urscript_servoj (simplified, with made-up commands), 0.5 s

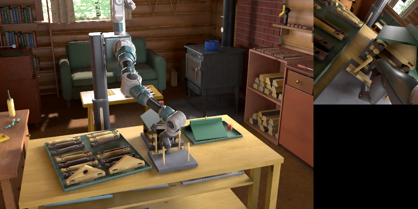R joints -19 72 9 41 101 -100 -151, 174 -662 17, -2 -6 -100, -14 99 -6, 15, tips 18 25 107, 18 67 107, 6 43 73, -10 40 63, -22 39 58. Torso joints 735. Base. Camera -158 -2134 810, 18 92 -34, 98 -20 -2
servoj([-0.3312, 1.2554, 0.1617, 0.7149, 1.7548, -1.7517, -2.6411])
rq_move(215)
set_thumb([0.018, 0.025, 0.107])
set_index([0.018, 0.067, 0.107])
set_middle([0.006, 0.043, 0.073])
set_ring([-0.010, 0.040, 0.063])
set_little([-0.022, 0.039, 0.058])
set_torso([0.735])
set_base([0.000, 0.000, 0.0000])

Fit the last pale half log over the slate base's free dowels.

servoj([-0.4820, 1.2832, 0.2924, 0.7741, 1.8090, -1.7592, -2.5911])
rq_move(217)
set_thumb([0.018, 0.026, 0.107])
set_ring([-0.010, 0.040, 0.066])
set_little([-0.021, 0.039, 0.058])
set_base([0.000, 0.000, -0.0003])
